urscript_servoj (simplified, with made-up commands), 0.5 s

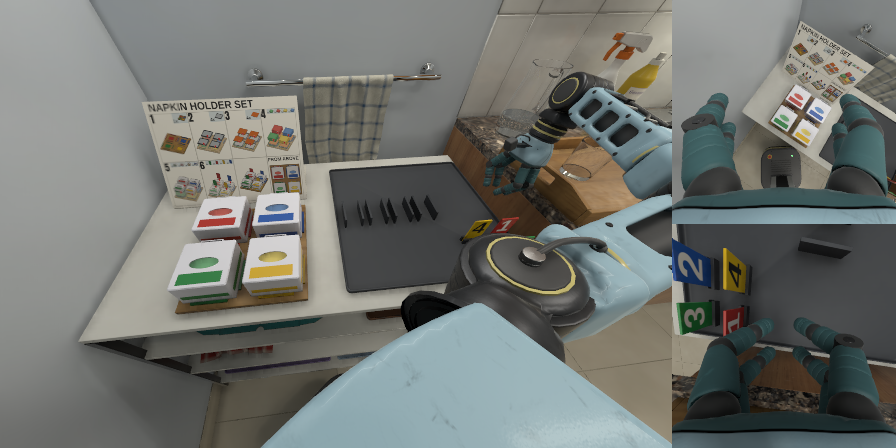R joints 81 120 -79 74 106 -98 -19, 176 -681 127, 10 21 -97, 91 -43 0, 19, tips 18 -18 131, 19 18 131, -19 18 131, -19 -18 131. L joints 164 -4 -121 33 -41 100 -56, 445 30 611, 64 -7 -77, -4 -100 6, 112, tips 19 66 131, 19 -66 131, -19 -66 131, -19 66 131. Torso joints 608. Base. Head -41 49. Camera 110 -55 505, 49 -43 -75, -66 -75 0
right: servoj([1.4122, 2.0881, -1.3792, 1.2854, 1.8481, -1.7173, -0.3302])
right: rq_move(211)
right: set_thumb([0.018, -0.018, 0.131])
right: set_index([0.019, 0.018, 0.131])
right: set_middle([-0.019, 0.018, 0.131])
right: set_ring([-0.019, -0.018, 0.131])
left: servoj([2.8584, -0.0744, -2.1129, 0.5846, -0.7215, 1.7454, -0.9718])
left: rq_move(0)
left: set_thumb([0.019, 0.066, 0.131])
left: set_index([0.019, -0.066, 0.131])
left: set_middle([-0.019, -0.066, 0.131])
left: set_ring([-0.019, 0.066, 0.131])
set_torso([0.608])
set_base([0.000, 0.000, 0.0000])
set_head([-0.7213, 0.8502])

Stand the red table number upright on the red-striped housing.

right: servoj([1.4108, 2.0977, -1.3730, 1.3113, 1.8440, -1.7146, -0.3130])
right: rq_move(210)
right: set_thumb([0.019, -0.017, 0.131])
left: servoj([2.8589, -0.0578, -2.1145, 0.6022, -0.7222, 1.7379, -0.9727])
set_base([0.010, 0.014, -0.0388])
